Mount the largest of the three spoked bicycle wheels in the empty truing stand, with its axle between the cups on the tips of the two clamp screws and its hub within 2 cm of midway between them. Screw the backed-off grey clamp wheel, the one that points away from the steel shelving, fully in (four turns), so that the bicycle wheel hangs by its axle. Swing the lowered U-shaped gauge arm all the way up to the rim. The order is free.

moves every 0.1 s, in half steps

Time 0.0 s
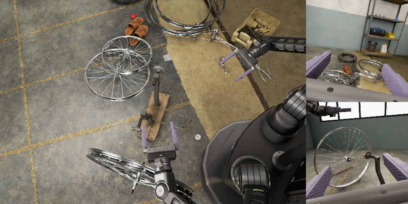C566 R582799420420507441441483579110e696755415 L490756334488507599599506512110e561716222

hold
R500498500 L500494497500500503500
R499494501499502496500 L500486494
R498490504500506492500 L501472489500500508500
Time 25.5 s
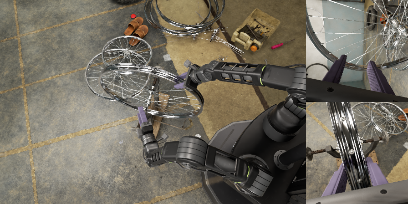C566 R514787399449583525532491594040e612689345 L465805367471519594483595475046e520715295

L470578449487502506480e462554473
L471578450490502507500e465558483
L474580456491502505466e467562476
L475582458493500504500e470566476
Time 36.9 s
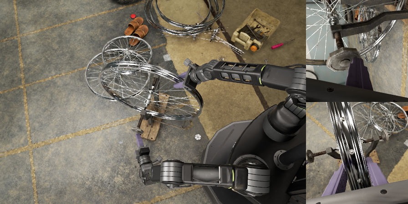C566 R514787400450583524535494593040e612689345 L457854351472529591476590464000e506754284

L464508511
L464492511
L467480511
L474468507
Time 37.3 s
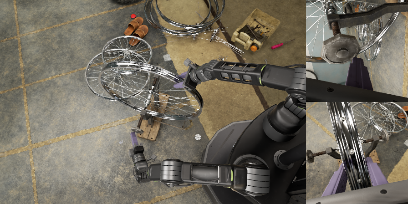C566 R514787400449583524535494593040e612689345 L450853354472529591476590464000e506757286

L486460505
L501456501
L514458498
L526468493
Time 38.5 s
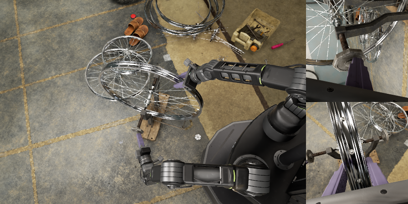C566 R514787400450583524535494593040e612689345 L459851351472529591476590464000e506751283

L476526506
L484514506
hold
hold
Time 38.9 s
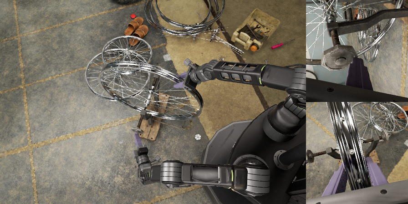C566 R514787400449583524535494593040e612689345 L456855352472529591476590464000e506756284

hold
L497498500
L489500502
L478498506
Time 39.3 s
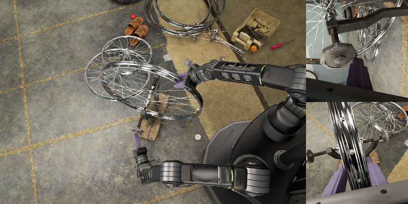C566 R514787400449583524535494593040e612689345 L454855352472529591476590464000e506757284

L471490510
L468480510
L474470507
L486462505
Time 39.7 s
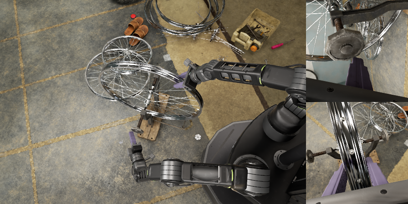C566 R514787400449583524535494593040e612689345 L448851354472529591476590464000e506756285

L497458503
L510460496
L523464493
L533474492
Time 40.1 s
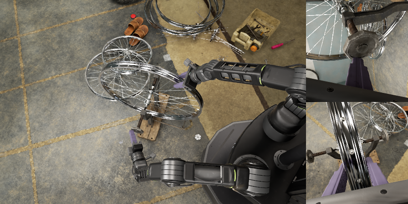C566 R514787400449583524535494593040e612689345 L451843353471530591476590463000e507747284

L537486490
L537502490
L536516489
L527526491
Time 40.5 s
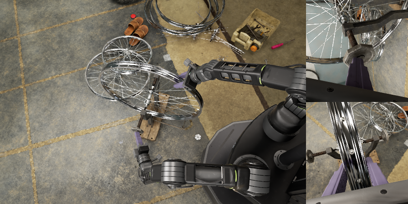C566 R514787400449583524535494593040e612689345 L459845351471529591476590463000e507745283

L517534495
L504536499
L491536502
L481530506
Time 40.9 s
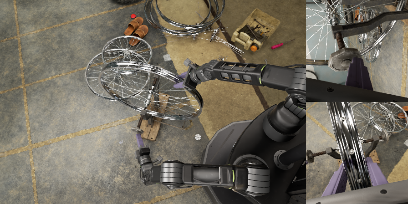C566 R514787400450583524535494593040e612689345 L458853351472529591476590464000e506752283

L471520510
L473510509
hold
hold
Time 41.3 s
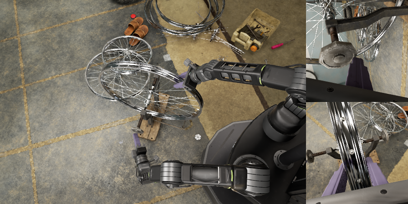C566 R514787400449583524535494593040e612689345 L454856352472529591476590464000e506758284

hold
hold
L496496501
L488496505
L483490508
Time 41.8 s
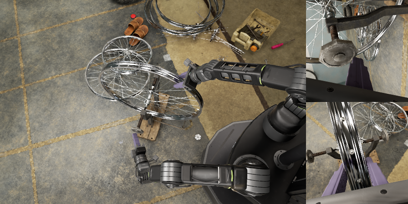C566 R514787400449583524535494593040e612689345 L453855353472529591476590464000e506758284

L476480509
L474468507
L486460505
L499458501
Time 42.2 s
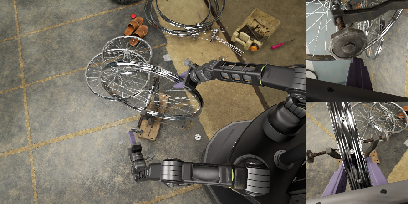C566 R514787400449583524535494593040e612689345 L448849354472529591476590464000e506754285

L510460496
L523466493
L533474492
L537488490
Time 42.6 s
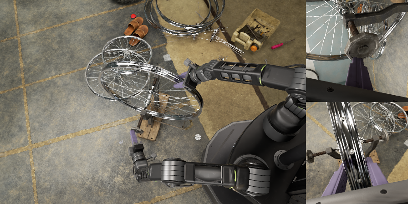C566 R514787400449583524536494593040e612689345 L452842353471530591476590463000e507745284

L539502489
L536516489
L529528493
L516536497
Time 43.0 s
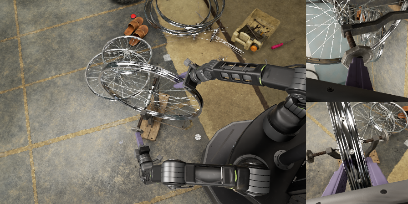C566 R514787400449583524535494593040e612689345 L459846351471529591476590463000e507746282

L501538499
L497528500
L499512501
hold
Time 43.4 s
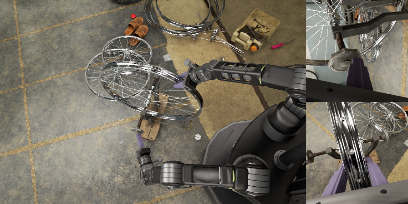C566 R514787400449583524535494593040e612689345 L459852351472529591476590464000e506752283

hold
hold
L501496501
L503498506
L501500510
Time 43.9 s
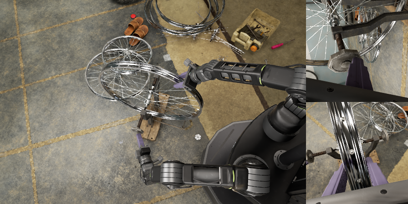C566 R514787400449583524535494593040e612689345 L459852351472529591476590464000e506752283

L495506507
L485510511
L472512514
L464504517
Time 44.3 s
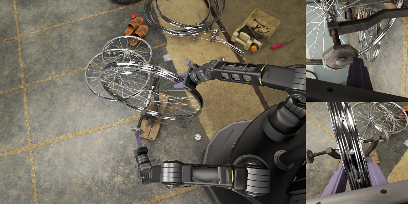C566 R514787400449583524535494593040e612689345 L455855353472529591476590464000e506756284

L462492518
L468478518
L475464514
L487454512
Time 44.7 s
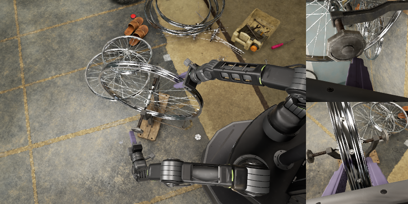C566 R514787400449583524535494593040e612689345 L448850355472530591476590463000e506756285

L501452507
L518456502
L531464499
L540478496
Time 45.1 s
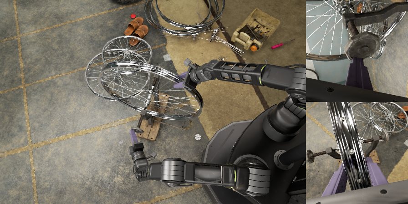C566 R514787400449583524536494593040e612689345 L452843354471530591476590463000e507746284

L546494494
L546510494
L540526496
L528536499
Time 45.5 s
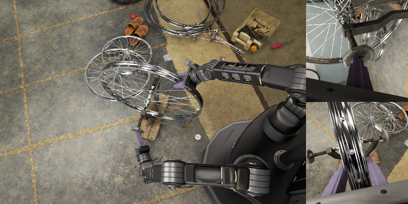C566 R514787400449583524535494593040e612689345 L459846352471529591476590464000e507745282

L514544504
L498542507
L484536512
L472524514
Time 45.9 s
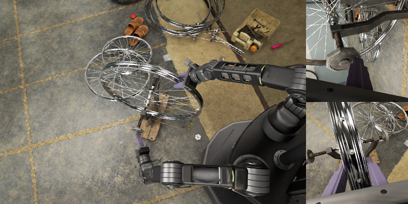C566 R514787400449583524535494593040e612689345 L457854352472529591476590464000e506754283

L465512518
L464496517
L467480517
L474466516
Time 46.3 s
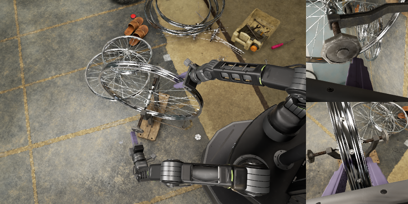C566 R514787400449583524535494593040e612689345 L450853355472530591476590463000e506757285

L484456512
L501452507
L515454502
R504496502 L528462499
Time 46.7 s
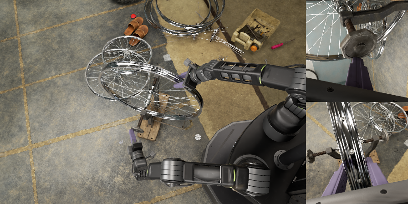C566 R514786400449583524535494593040e612689345 L450844355471530591476590463000e506749285

L540474496
L546490494
R503496500 L546508494
L540524496
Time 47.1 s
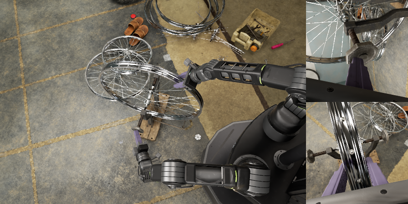C566 R514786400449583524535494593040e612689345 L457844353471529591476590464000e507744283

L531536499
L523534501
L511518503
R503496500
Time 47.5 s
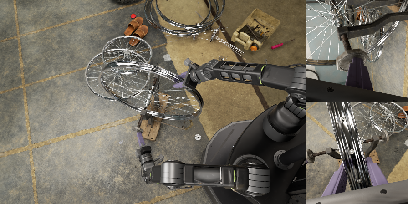C566 R514786400449583524535494593040e612689345 L460849352471529591476590464000e506749282

hold
hold
L506504503
L504512504
L497522508
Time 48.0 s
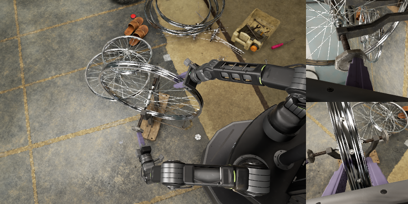C566 R514786400449583524535494593040e612689345 L460850352471529591476590464000e506750282

L487530512
L475526514
L467514517
L464500517
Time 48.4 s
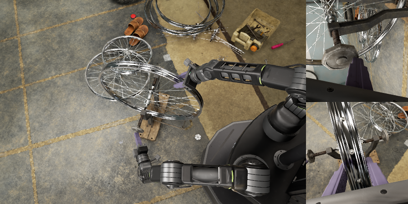C566 R514786400449583524535494593040e612689345 L455855354472529591476590464000e506757284

L465486518
L471472516
L482460513
L494454508
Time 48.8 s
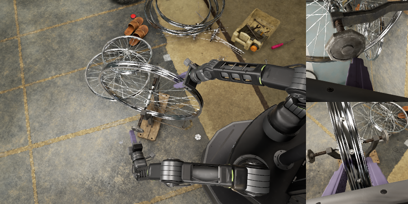C566 R514786400450583524535494593040e612689345 L449850356472530591476590463000e506755285

L510452505
L524458500
L536470495
L543486494
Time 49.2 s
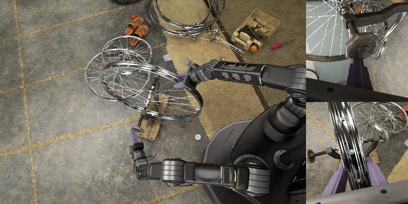C566 R514786400450583524535494593040e612689345 L452843355471530591476590463000e507745284

L546500494
L543516494
L536532495
L523542498
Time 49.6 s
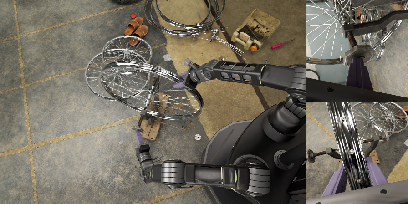C566 R514786400449583524535494593040e611689345 L459846353471529591476590464000e507746282

L506544503
L491540508
L478530512
L471518516
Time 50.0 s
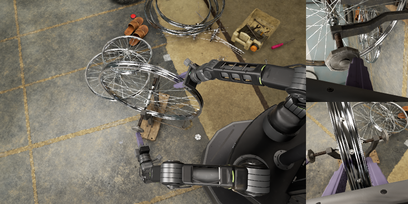C566 R514786400449583524535494593040e612689345 L457854353472529592476590464000e506755283

L464506517
L464490517
L470474514
L478462512
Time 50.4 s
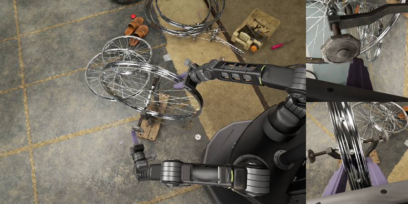C566 R514786400449583524535494593040e612689345 L450853356472529591476590464000e506757285

L490454509
L504454504
L520456501
L533466497
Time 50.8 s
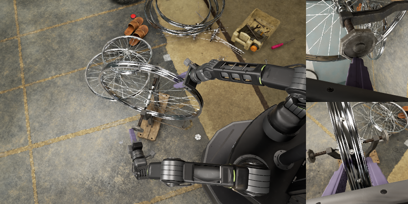C566 R514786400450583524535494593040e612689345 L450845356471530591476590463000e506748285

L543480494
L544496492
L544512492
L537526493
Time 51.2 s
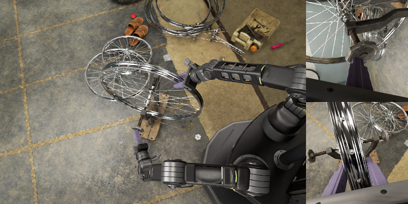C566 R514786400449583524535494593040e612689345 L457843354471529591476590464000e507744283

L527538497
L511542501
L497542506
L481534509
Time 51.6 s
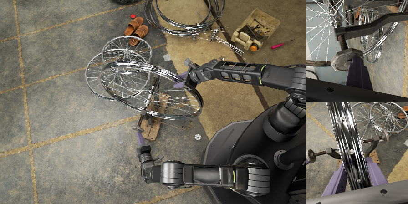C566 R514786400449583524535494593040e612689345 L459852353472529591476590464000e506752283

L472522514
L465508515
L462494518
L465480515
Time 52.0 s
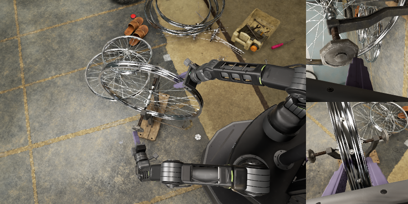C566 R514786400449583524536494593040e612689345 L452854356472529591476590464000e506757285

L474466513
L485456511
L500452506
L514454501
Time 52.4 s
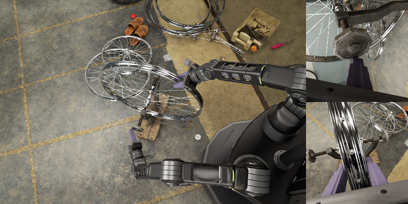C566 R514786400449583524536494593040e612689345 L449847357472530591476590463000e506751285

L529462496
L540476493
L546490491
L544508492
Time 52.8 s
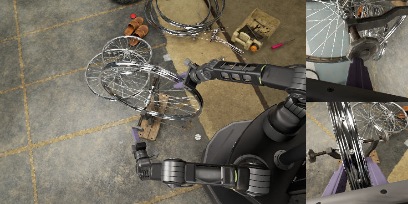C566 R514786400449583524536494593040e612689345 L455842355471530591476590463000e507744283

L537522493
L529534496
L517542501
L507534502
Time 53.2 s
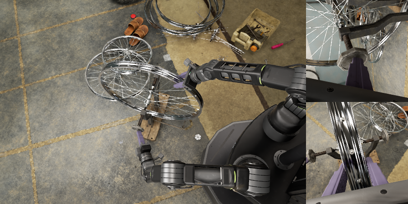C566 R514786400449583524536494593040e612689345 L460849353471529591476590464000e506749282

L506518503
hold
hold
L504500502
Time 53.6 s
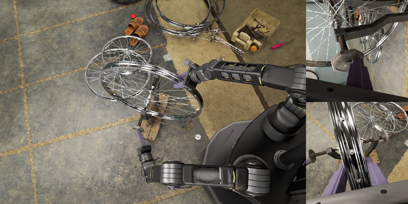C566 R514786400449583524536494593040e612689345 L460851354471529591476590464000e506751283

L503504503
L498510504
L490516507
L481520512
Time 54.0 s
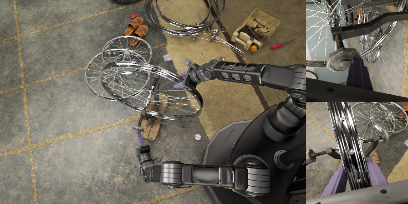C566 R514786400449583524536494593040e612689345 L458854354472529591476590464000e506753283

L472514514
L468504515
L468492515
L470480514
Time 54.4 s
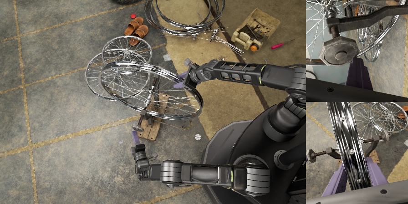C566 R514786400449583524536494593040e612689345 L452854356472529591476590464000e506758285

L475468512
L484460509
L495458507
L508458503
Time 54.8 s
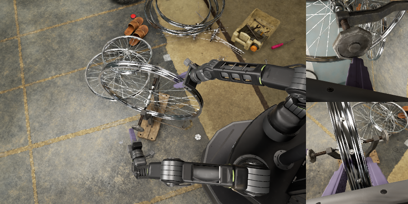C566 R514786400449583524536494593040e612689345 L449847357472530591476590463000e506753285

L520462498
L530468497
L536480495
L541492495
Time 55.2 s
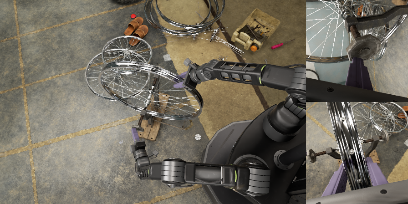C566 R514786400449583524536494593040e612689345 L454842356471530591476590463000e507745284

L536500495
hold
L511500503
hold
hold
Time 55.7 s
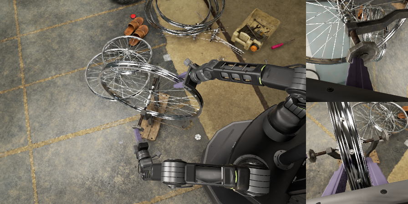C566 R514786400449583524536494593040e612689345 L457842355471529591476590464000e507744283

L507498493
L506498483
L507500472
L509504465497500500510
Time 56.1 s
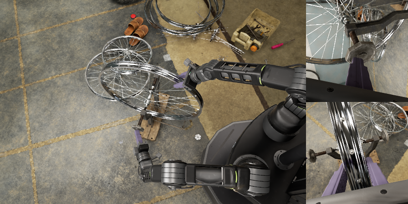C566 R514786400449583524536494593040e612689345 L458843352472529591476590464000e507744281

L517516471494502500506
L529530482492504500508
L543550499489504497500
L550562517487504495505
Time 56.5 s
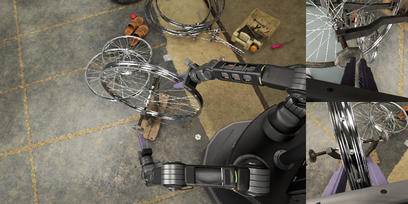C566 R514786400449583524536494593040e612689345 L464850348474535590477588459010e507745281

L557570530485504495500
L561572534483504496510
L562572533483504496500
L562574533485506495504
